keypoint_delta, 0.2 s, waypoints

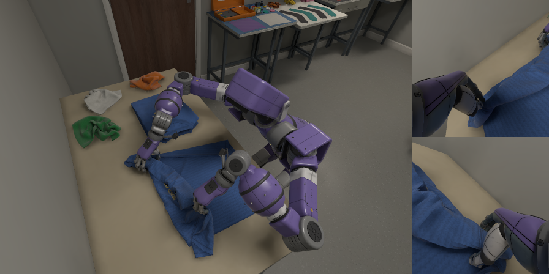R -234 872 643, -1 100 -1, -69 -2 -73, 62, tips 15 9 125, 21 86 126, 4 86 125, -13 86 122. L 7 769 398, -2 100 -2, 88 3 48, 0, tips 11 -49 120, 19 -58 125, 3 -57 126, -12 -51 122. Base. Camera 1697, 1 73 69, 100 -2 0

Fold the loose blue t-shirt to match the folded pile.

R500500500503500503497500497t500500500i500501500m500501500r500499500 L500500500t509474484i500522490m502512494r500500500 B500500500
